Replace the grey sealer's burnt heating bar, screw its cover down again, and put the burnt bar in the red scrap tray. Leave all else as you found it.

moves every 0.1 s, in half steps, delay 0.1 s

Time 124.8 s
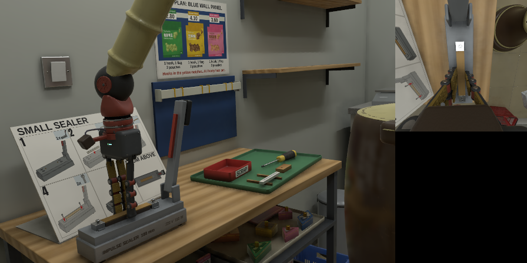C510 R455574448500600500573500431019e521424426

hold
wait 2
R502488498
R502480498
R502482500
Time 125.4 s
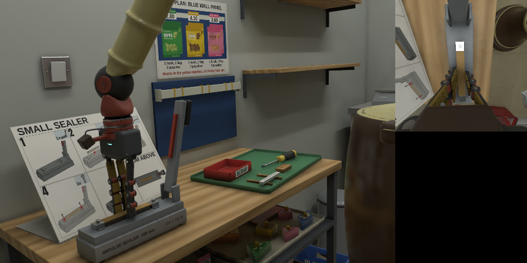C510 R455573448500600500573500431018e521424426

R504490500
hold
hold
R502484500
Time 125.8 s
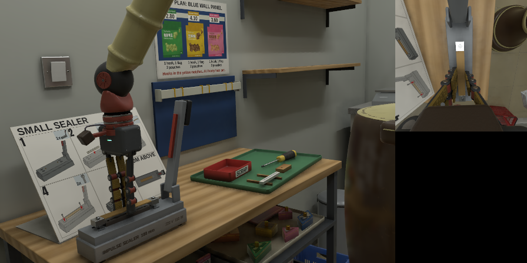C510 R455571448500600500573500431018e521423425

R500474500
R485478512
R470492527
R463500556
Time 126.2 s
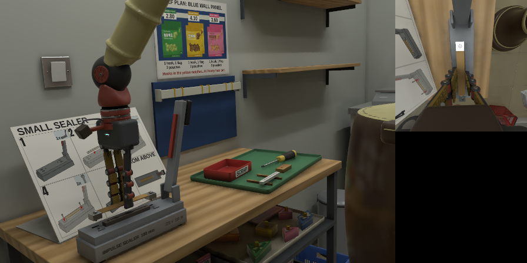C510 R453568450500600500573500431018e522421425

R472504583
R491516595
R511530591
R523548572
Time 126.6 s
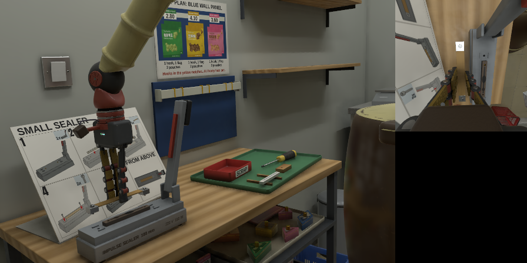C510 R448572467501600499573499431018e519429434

R527558552
R521558530
R513548515
R507534505
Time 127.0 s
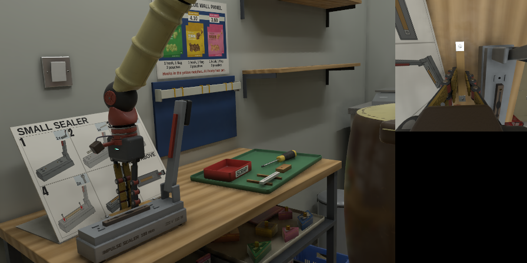C510 R452584478500600499573499431018e519439442

R504520500
R504506498
hold
hold
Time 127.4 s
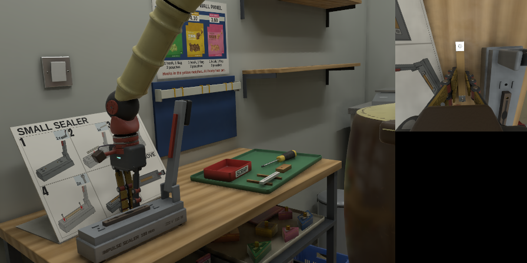C510 R452588478500600500573500431018e518443443

hold
R502498500500500500515
R502498500500500500513
hold
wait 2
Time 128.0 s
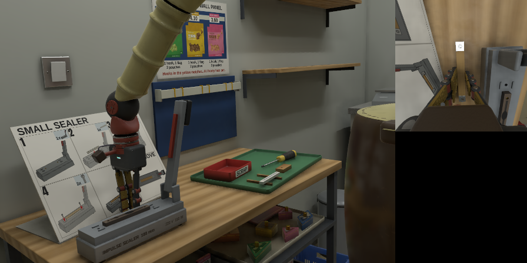C510 R452588478500600500573500432021e518443443

hold
hold
hold
R502472498
R502446498
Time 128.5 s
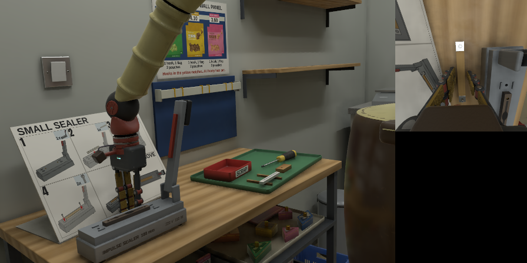C510 R452588478500600500573500431032e518443443

R502420496
R507412487
R505408469
R507416447
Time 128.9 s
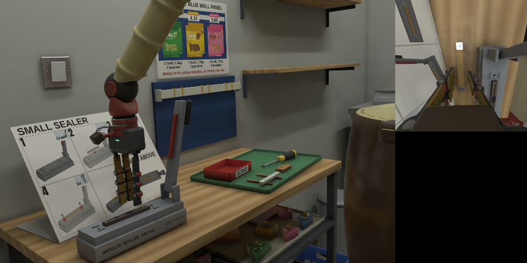C510 R452574477499600500573501431032e521432441

R509440423
R511466408
R511486406
R510496419
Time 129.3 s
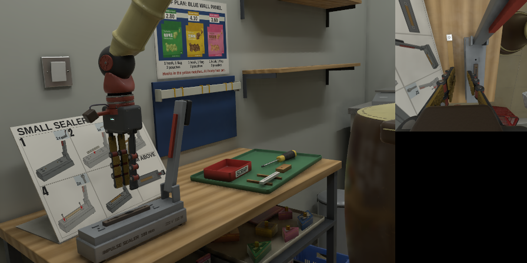C510 R454562462499600500573501431032e524419432

R508504439
R508508461
R506504481
R503498494
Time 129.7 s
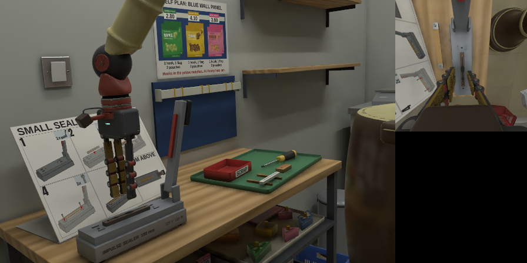C510 R455563449500600500573500431032e524417425

hold
hold
hold
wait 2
R502522500
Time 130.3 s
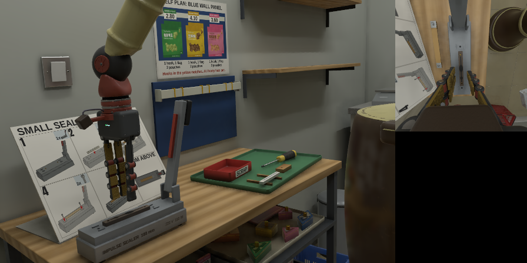C510 R455563448500600500573500431032e524417424

R502546500
R504554498
R502538498
R504516498
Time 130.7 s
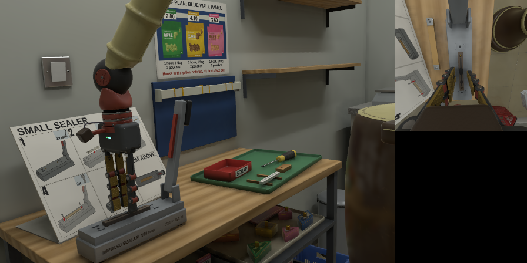C510 R455571448500600500573500431032e521423425

hold
R504496500
R504498500
hold
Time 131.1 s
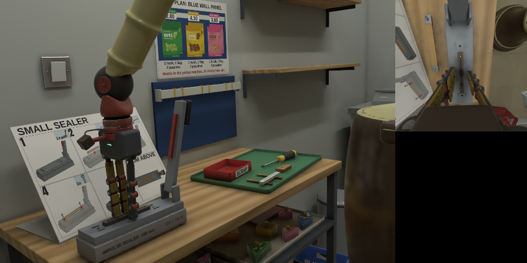C510 R455574448500600500573500431032e520424426

hold
R502496500500500500475
hold
R504496498
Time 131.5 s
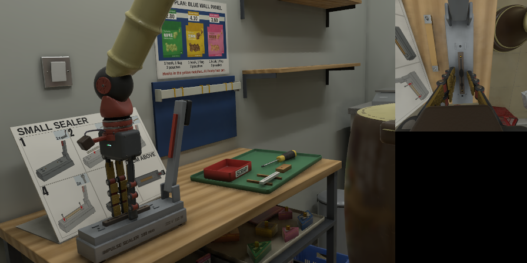C510 R455574448500600500573500431032e520425426

R504496498
hold
hold
hold
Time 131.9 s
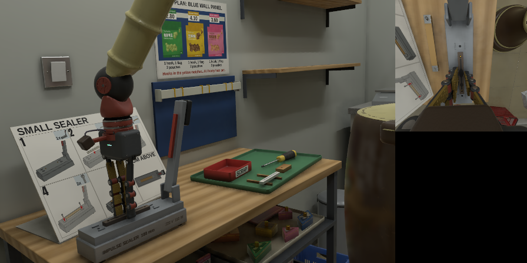C510 R455574448500600500573500431014e520425426

hold
hold
hold
hold
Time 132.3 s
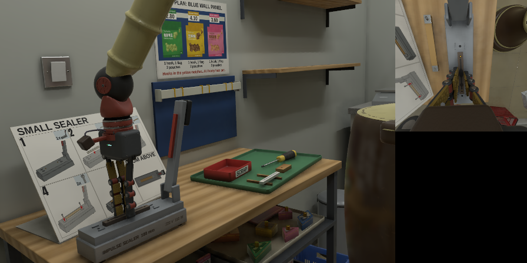C510 R455574448500600500573500431013e520425426

hold
R502478500
R506462497502500502500
R525460492506500516500
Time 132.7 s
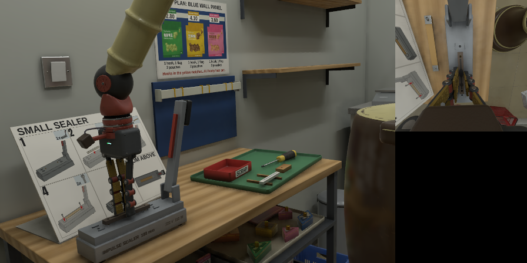C510 R455572448500600500573500431013e521424425

R553472485511498529500
R581488482514498537500
R593498487513498535500
R578504500510498525500
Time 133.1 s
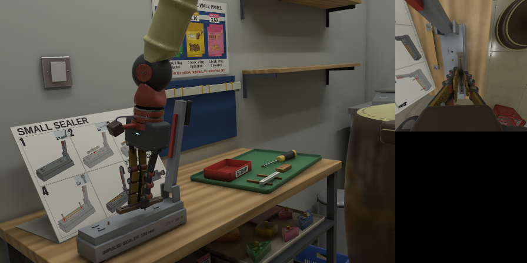C510 R467568445479597508571521433013e532411422

R550504515510498517500
R532504521507498511500
R536502519509500511500
R540498520509500511500
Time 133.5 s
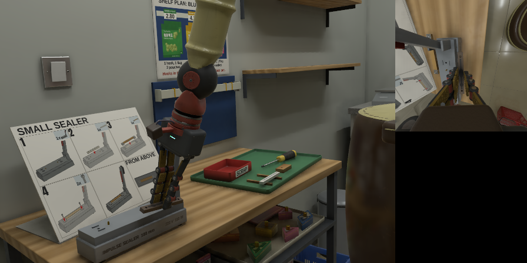C510 R477569448466593513569534436013e541409422

R538498518509500511500
R528500515507500507500
R519500514505500506500
R515500511503500506500
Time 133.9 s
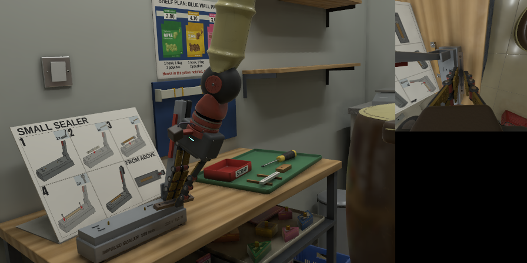C510 R484570451460590518566542438013e545409423

R517500508505500506500
R521498512507500505500
R522498516507500505500
R520498516507500505500
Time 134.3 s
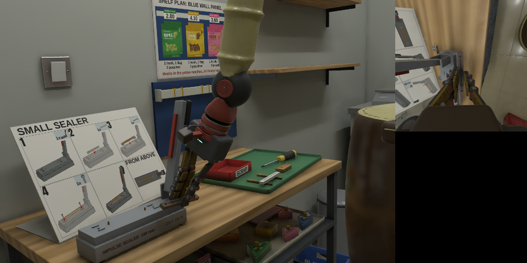C510 R487570454456587521564547440013e547410425

R517498514507502505500
R519500512505502506500
R519500512505500506500
R535500531513500509500
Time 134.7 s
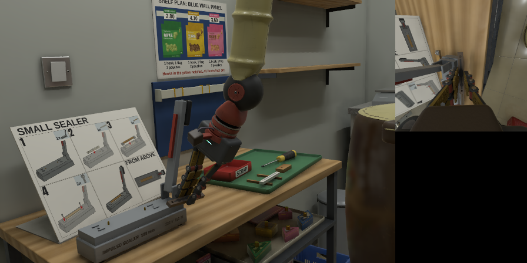C510 R491571457453585525562552441013e548411426

R558504561524502516500
R572506583532504519500
R572506595538504518500
R560502603535506511500
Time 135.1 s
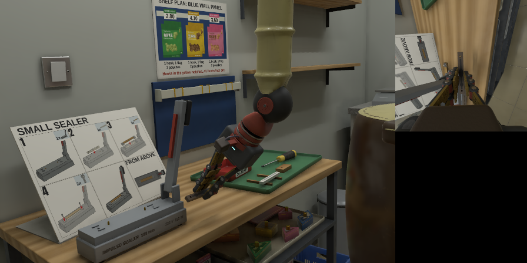C510 R502572471445574539555568451013e553416433

R551502606528508501500
R541498609523508492500
R537498609517508486500
R531494612506506479500
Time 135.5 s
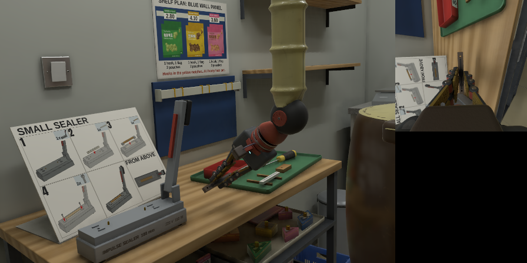C510 R512573494447565554554576463013e558424445

R529492612491504473500
R523488612481504468500
R521488612477504466500
R516488607475502468500
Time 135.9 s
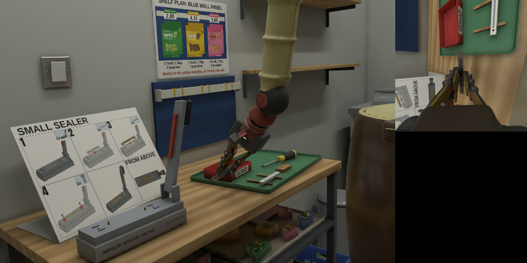C510 R517572518462578550566561456013e563420454

R514490601475500472500
R514488599475498474500
R514488603472498477500
R516488607470498477500
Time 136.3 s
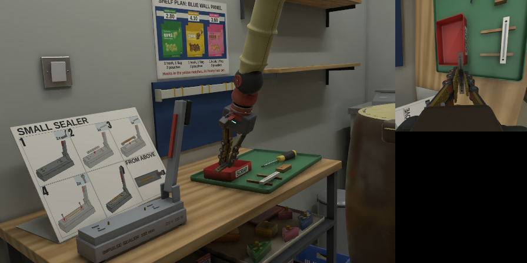C510 R520571540479592534577537448013e564419465

R514492599470498479500
R511494587472498481500
R507502572472498483500
R506508558472498485500
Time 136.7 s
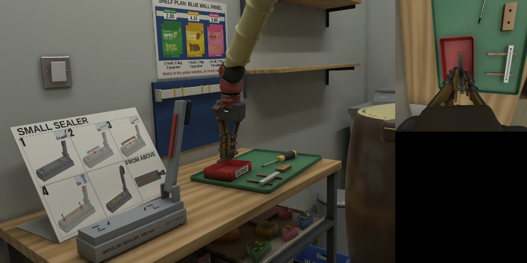C510 R522570561494599511582512443013e563430480

R505510534481498490500
R505502512
hold
Re507556485
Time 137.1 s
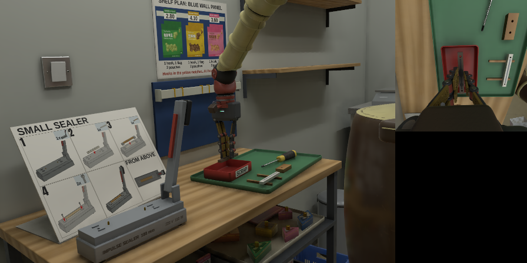C510 R522573567500600500582500443013e561443488

Re505562487
hold
Re505560487
hold
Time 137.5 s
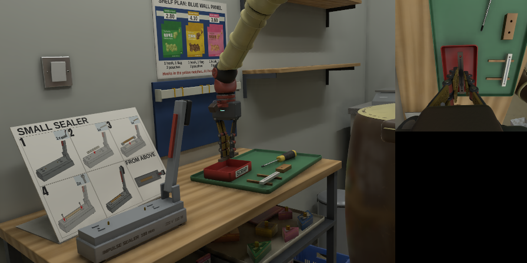C510 R523572567500600500582500443013e561443488

hold
hold
R504494496
hold
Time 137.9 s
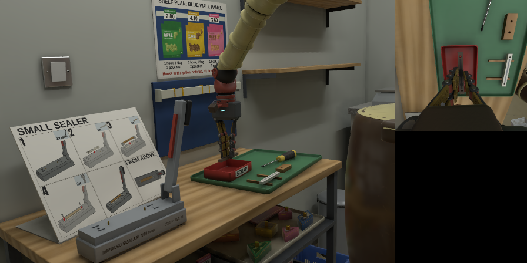C510 R523572567500600500582500443013e561443488

hold
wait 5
R502496500
hold
hold
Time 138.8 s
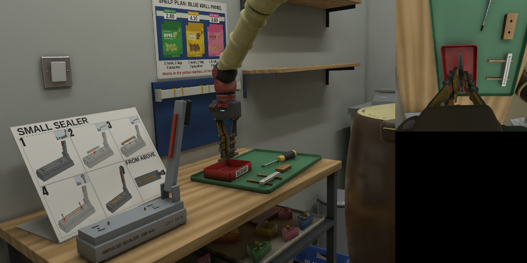C510 R523572567500600500582500443013e561443488

hold
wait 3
R502518498500502500500
R502542498
R504560498
